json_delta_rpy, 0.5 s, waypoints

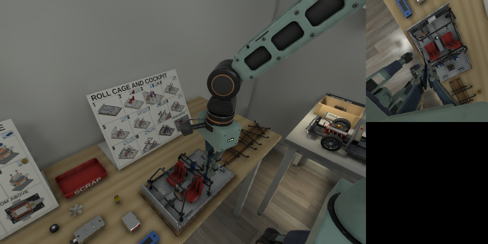R 370 115 161, 0 -1 -100, 97 -24 0, 3. Base. Camera 170 442 596, 57 -58 -59, -69 -72 4

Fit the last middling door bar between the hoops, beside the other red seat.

{"arm": {"position": {"x": -8.4, "y": 42.5, "z": -81.3}, "rotation": {"roll": 0.4, "pitch": -0.2, "yaw": 14.5}, "grip": 0.00}}
